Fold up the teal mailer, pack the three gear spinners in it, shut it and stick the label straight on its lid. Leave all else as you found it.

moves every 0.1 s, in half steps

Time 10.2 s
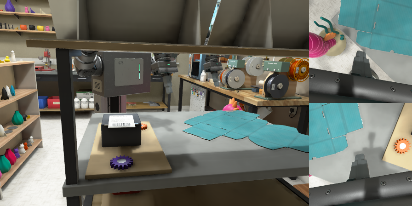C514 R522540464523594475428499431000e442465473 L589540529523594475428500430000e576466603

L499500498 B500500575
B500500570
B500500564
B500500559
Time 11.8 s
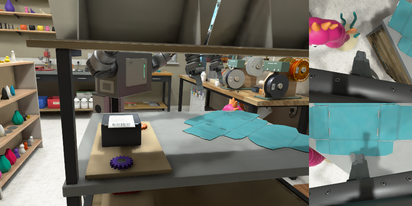C514 R555540482529594481446500416000e480465474 L606540560528594481445500416000e573466637

L499500496 B525499433
B523499436
B519499445
L498498504 B515499459
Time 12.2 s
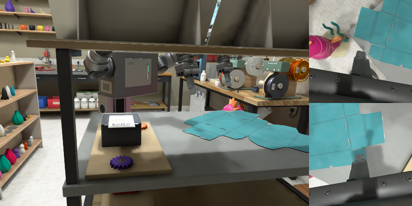C514 R541540458525594477432500427000e465465464 L605540526525594477432500427000e587466607

B509500478
L501498507
R503496508 L502498509
hold
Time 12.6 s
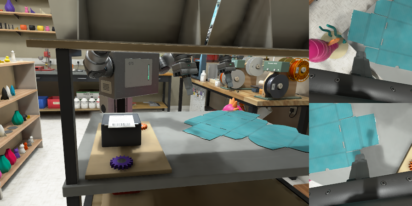C514 R539540456525594476430500428000e462465462 L605540523524594476430500429000e589466600

hold
hold
R498542497 L498540494
R495580497500502500500 L495580494
